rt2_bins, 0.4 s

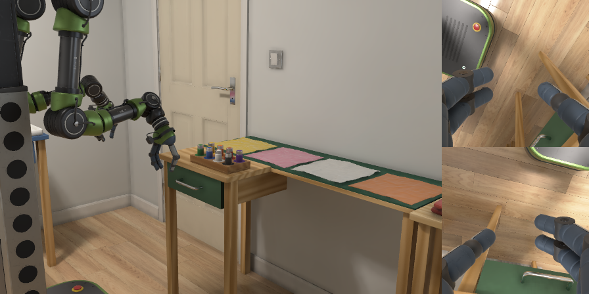R 367 -238 844, 0 0 -100, -31 95 0, 40, tips 0 -29 146, 12 28 147, -12 27 146. L 359 200 885, 0 0 -100, 94 34 0, 45, tips 0 32 146, 12 -30 147, -12 -30 147. Base. Camera -573 -1664 1337, 63 74 -24, 76 -65 0

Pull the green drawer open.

0 127 128 110 128 128 128 175 128 128 128 128 128 128 128 128 128 128 128 110 128 128 128 163 128 128 128 128 128 128 128 128 128 128 128 128
